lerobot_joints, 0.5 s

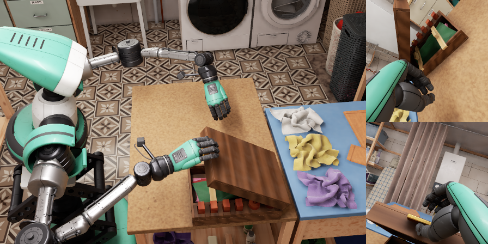R joints 110 103 -92 135 13 -19 94, 535 -296 266, 75 34 -56, 62 -8 78, 36, tips 15 21 125, 21 71 125, 4 72 125, -13 71 122, -28 74 109. L joints 103 17 -80 59 112 -66 -62, 643 -30 142, 24 -8 -97, 9 99 -6, 4, tips 15 -38 125, 21 -56 125, 4 -56 125, -12 -57 121, -27 -59 109. Torso joints 177. Base. Camera 333 -1077 1171, 12 71 -70, 98 -20 -4
{"right_j1.pos": 109.7, "right_j2.pos": 103.3, "right_j3.pos": -92.3, "right_j4.pos": 134.8, "right_j5.pos": 13.0, "right_j6.pos": -19.4, "right_j7.pos": 94.1, "right_grip.pos": 37, "right_thumb_x.pos": 15.4, "right_thumb_y.pos": 20.7, "right_thumb_z.pos": 124.7, "right_index_x.pos": 21.0, "right_index_y.pos": 71.4, "right_index_z.pos": 125.3, "right_middle_x.pos": 3.9, "right_middle_y.pos": 71.5, "right_middle_z.pos": 125.2, "right_ring_x.pos": -12.7, "right_ring_y.pos": 71.4, "right_ring_z.pos": 122.1, "right_little_x.pos": -27.7, "right_little_y.pos": 73.9, "right_little_z.pos": 109.2, "left_j1.pos": 102.9, "left_j2.pos": 17.1, "left_j3.pos": -79.6, "left_j4.pos": 58.6, "left_j5.pos": 111.7, "left_j6.pos": -66.1, "left_j7.pos": -62.2, "left_grip.pos": 4, "left_thumb_x.pos": 15.1, "left_thumb_y.pos": -37.7, "left_thumb_z.pos": 124.5, "left_index_x.pos": 20.9, "left_index_y.pos": -56.4, "left_index_z.pos": 125.2, "left_middle_x.pos": 4.0, "left_middle_y.pos": -56.5, "left_middle_z.pos": 125.1, "left_ring_x.pos": -12.4, "left_ring_y.pos": -56.8, "left_ring_z.pos": 121.5, "left_little_x.pos": -27.4, "left_little_y.pos": -59.1, "left_little_z.pos": 109.2, "t1.pos": 177.2, "forward.pos": 0.0, "left.pos": 0.0, "turn_left.pos": 0.0}

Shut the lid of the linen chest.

{"right_j1.pos": 114.3, "right_j2.pos": 106.8, "right_j3.pos": -100.9, "right_j4.pos": 134.6, "right_j5.pos": 5.1, "right_j6.pos": -11.8, "right_j7.pos": 101.7, "right_grip.pos": 36, "right_thumb_x.pos": 15.8, "right_thumb_y.pos": 21.8, "right_thumb_z.pos": 124.9, "right_index_x.pos": 20.9, "right_index_y.pos": 71.8, "right_index_z.pos": 125.3, "right_middle_x.pos": 3.9, "right_middle_y.pos": 71.6, "right_middle_z.pos": 125.2, "right_ring_x.pos": -12.6, "right_ring_y.pos": 71.5, "right_ring_z.pos": 122.0, "right_little_x.pos": -27.7, "right_little_y.pos": 74.1, "right_little_z.pos": 109.2, "left_j1.pos": 102.8, "left_j2.pos": 17.1, "left_j3.pos": -79.6, "left_j4.pos": 58.6, "left_j5.pos": 111.7, "left_j6.pos": -66.1, "left_j7.pos": -62.2, "left_grip.pos": 4, "left_thumb_x.pos": 15.2, "left_thumb_y.pos": -37.4, "left_thumb_z.pos": 124.6, "left_index_x.pos": 21.2, "left_index_y.pos": -56.7, "left_index_z.pos": 125.0, "left_middle_x.pos": 4.0, "left_middle_y.pos": -56.7, "left_middle_z.pos": 125.2, "left_ring_x.pos": -12.5, "left_ring_y.pos": -56.8, "left_ring_z.pos": 121.5, "left_little_x.pos": -27.3, "left_little_y.pos": -59.5, "left_little_z.pos": 109.1, "t1.pos": 177.1, "forward.pos": 0.0, "left.pos": 0.0, "turn_left.pos": 0.0}
